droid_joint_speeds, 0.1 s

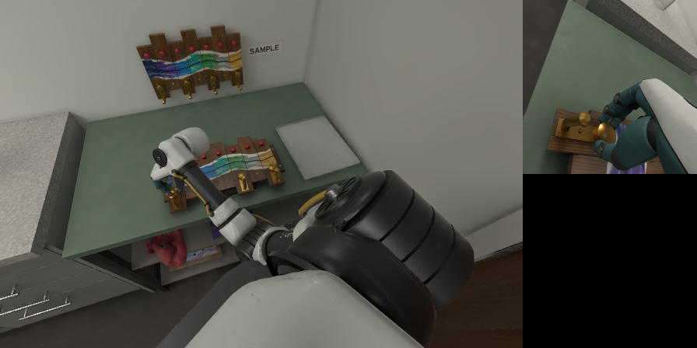R joints 19 -1 96 22 -86 -37, 514 -154 66, 0 0 -100, 75 66 0, 20, tips 15 26 124, 24 61 126, 6 62 126, -10 43 56, -22 42 51. Torso joints 441. Base. Head -48 54. Camera 42 -57 685, 40 -43 -81, -74 -67 0

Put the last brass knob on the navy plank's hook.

[0.01, -0.01, -0.08, -0.01, 0.06, -0.03, 0.95, 0.000, 0.000, 0.000, 0.000, 0.000, 0.000, 0.000, 0.000, 0.000, 0.000, 0.000, 0.000, 0.000, 0.000, 0.000, 0.000, 0.000, 0.000, 0.00, 0.00, 0.00]
